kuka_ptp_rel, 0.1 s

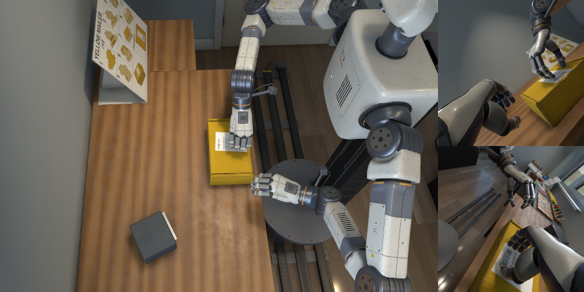R joints 49 40 -78 118 66 -55 -17, 370 -18 101, 0 0 -100, 3 100 0, 45, tips 15 17 124, 21 77 126, 4 77 125, -12 77 122, -28 80 109. L joints 30 69 -106 132 105 63 -64, 337 167 113, 61 -26 -75, -69 29 -67, 29, tips 15 -25 124, 21 -68 125, 4 -68 125, -12 -69 121, -28 -71 110. Torso joints 760. Camera 568 620 1256, -8 -47 -88, -100 8 5

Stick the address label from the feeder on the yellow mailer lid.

R: PTP_REL {A1 -0.32, A2 -0.01, A3 -0.17, A4 -0.30, A5 -0.22, A6 0.34, A7 -0.27}
R: GRIP(45.1)
L: GRIP(28.8)
